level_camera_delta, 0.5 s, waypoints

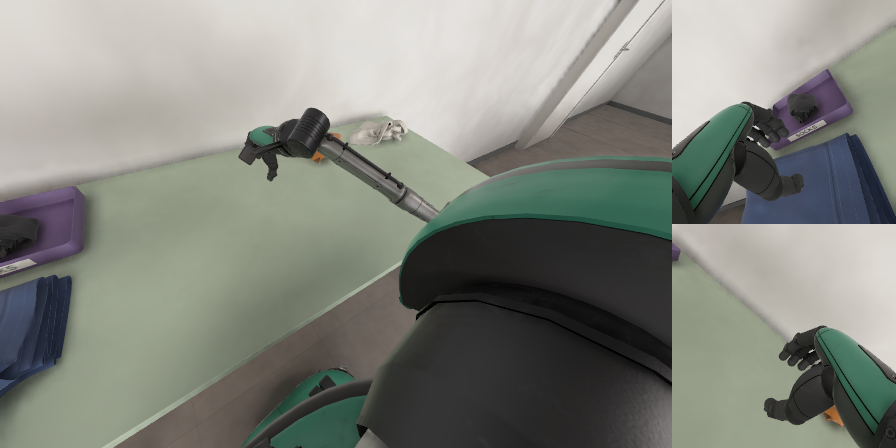R -154 332 475, -24 94 25, -64 -34 69, 54, tips 15 13 124, 21 81 126, 4 81 125, -12 82 121, -28 83 109. L -546 335 111, -22 94 24, 64 33 -70, 52, tips 15 -13 124, 21 -80 125, 4 -81 125, -13 -81 121, -28 -83 110. Base. Head -43 43. Camera 1294, 6 74 67, 100 -9 0

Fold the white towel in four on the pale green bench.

R500500499500500500500t500500500i500500500m500500500l500500500 L501500500500500500499t500501500i500500500m500500500r499500500 B470405395
